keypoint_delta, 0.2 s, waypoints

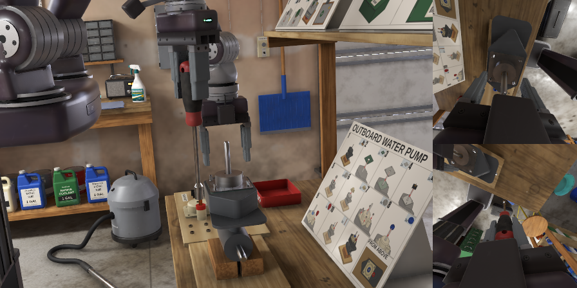R -47 101 804, -1 100 0, 68 1 -73, 32. L 2 271 1023, 0 100 1, -99 0 -14, 74. Base. Camera 533, -2 23 97, 100 7 0

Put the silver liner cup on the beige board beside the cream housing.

R500500501507499492494499506 L500502500500500499500500499 B500500500
